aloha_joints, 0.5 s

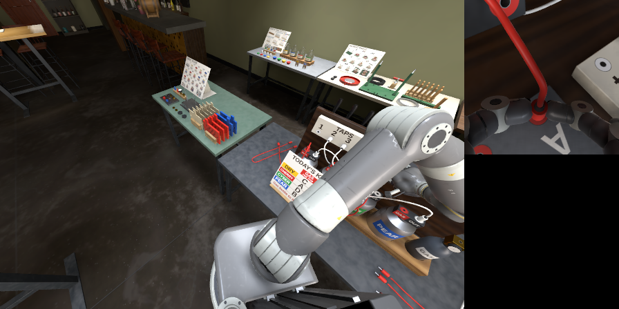R joints 60 45 -41 100 -59 -86 39, 272 -643 1054, 77 -29 -57, 64 42 64, 11, tips 0 -21 158, 30 108 170, 0 13 160, -30 95 176. Torso joints 804. Base. Camera 15 142 1668, 62 -12 -77, -19 -98 0
[1.041, 0.783, -0.714, 1.744, -1.029, -1.504, 0.683, 0.07, 0.000, -0.021, 0.158, 0.030, 0.108, 0.170, 0.000, 0.013, 0.160, -0.030, 0.095, 0.176, 0.804, 0.000, 0.000, 0.000]

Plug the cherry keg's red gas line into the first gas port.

[1.047, 0.803, -0.705, 1.699, -1.034, -1.497, 0.710, 0.00, 0.000, -0.005, 0.150, 0.030, 0.108, 0.170, 0.000, -0.009, 0.146, -0.030, 0.095, 0.176, 0.804, 0.000, 0.000, 0.000]
